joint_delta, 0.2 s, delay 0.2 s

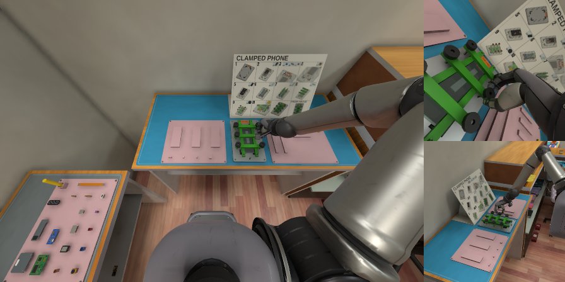R joints 140 31 0 118 17 16 -48, 488 -228 56, 0 1 -100, 100 4 0, 18, tips 11 23 104, 20 53 105, 6 53 105, -9 36 47. Torso joints 830. Base. Head 0 59. Camera 118 -4 602, 52 0 -86, 0 -100 0

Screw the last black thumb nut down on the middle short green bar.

R506524496497447479484504t501498500i500503500m500503500r500500500 B500500500
